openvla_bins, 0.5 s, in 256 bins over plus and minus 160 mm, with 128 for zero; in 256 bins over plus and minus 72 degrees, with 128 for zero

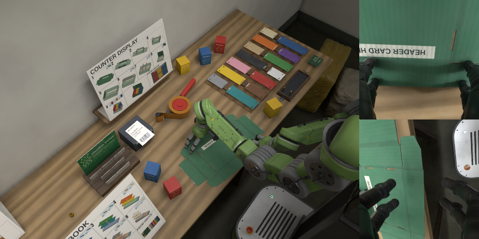R 345 144 1349, -21 29 93, 59 80 -12, 70, tips 18 -43 147, 18 43 146, -18 43 146, -18 -43 146. L 101 96 1440, 0 54 84, -76 55 -35, 126, tips 18 76 146, 18 -75 146, -18 -75 146, -18 75 146. Base. Camera 1272, -1 -55 -84

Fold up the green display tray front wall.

128 128 128 128 128 128 143 128 128 128 128 128 128 128 128 128 128 128 128 135 133 124 128 127 127 243 129 127 129 128 130 129 128 129 128 128 127 128 128 128 128
